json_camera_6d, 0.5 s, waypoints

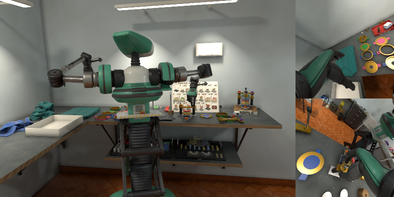R 388 52 1895, 3 98 19, -36 19 -91, 34, tips 15 22 124, 24 71 125, 6 71 125, -10 40 66, -21 39 60. L -458 -141 1816, 2 98 18, 16 18 -97, 96, tips 15 12 123, 21 -106 124, 4 -106 125, -13 -107 122, -28 -104 102. Base. Camera 523, -3 -98 -19
{"right": {"position": [0.388, 0.052, 1.895], "rotation": [0.931, 0.045, -0.361, -0.363, 0.188, -0.913], "gripper": 0.034, "thumb": [0.015, 0.022, 0.124], "index": [0.024, 0.071, 0.125], "middle": [0.006, 0.071, 0.125], "ring": [-0.010, 0.040, 0.066], "little": [-0.021, 0.039, 0.060]}, "left": {"position": [-0.458, -0.141, 1.816], "rotation": [0.987, -0.048, 0.151, 0.157, 0.176, -0.972], "gripper": 0.096, "thumb": [0.015, 0.012, 0.123], "index": [0.021, -0.106, 0.124], "middle": [0.004, -0.106, 0.125], "ring": [-0.013, -0.107, 0.122], "little": [-0.028, -0.104, 0.102]}, "base": [0.000, 0.000, 0.000]}

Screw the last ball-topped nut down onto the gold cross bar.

{"right": {"position": [0.386, 0.052, 1.897], "rotation": [0.927, 0.047, -0.371, -0.373, 0.188, -0.909], "gripper": 0.024, "thumb": [0.015, 0.026, 0.124], "index": [0.024, 0.062, 0.126], "middle": [0.006, 0.063, 0.125], "ring": [-0.010, 0.041, 0.065], "little": [-0.021, 0.039, 0.059]}, "left": {"position": [-0.458, -0.141, 1.816], "rotation": [0.987, -0.048, 0.151, 0.157, 0.176, -0.972], "gripper": 0.096, "thumb": [0.015, 0.012, 0.123], "index": [0.021, -0.106, 0.124], "middle": [0.004, -0.106, 0.125], "ring": [-0.013, -0.107, 0.122], "little": [-0.028, -0.104, 0.102]}, "base": [0.000, 0.000, 0.000]}
